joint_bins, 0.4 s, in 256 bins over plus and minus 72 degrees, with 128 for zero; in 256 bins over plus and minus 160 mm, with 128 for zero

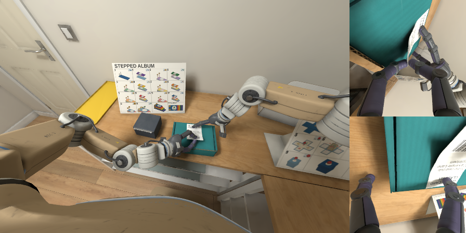R joints 85 14 -97 77 -65 -6 55, 466 -87 61, 16 23 -96, -13 97 21, 126, tips 0 -74 146, 0 78 145. L joints 54 27 -113 117 36 -46 -104, 370 -19 95, 63 -66 -41, 61 9 79, 0, tips 0 10 145, 0 -6 144. Torso joints 511. Base. Head 12 50. Camera 93 15 576, 63 13 -77, 21 -98 0

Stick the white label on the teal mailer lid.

128 128 128 128 128 128 128 244 128 128 128 128 125 128 130 129 129 129 125 127 130 37 128 134 129 128 119 129 128 128 128 128 128 128
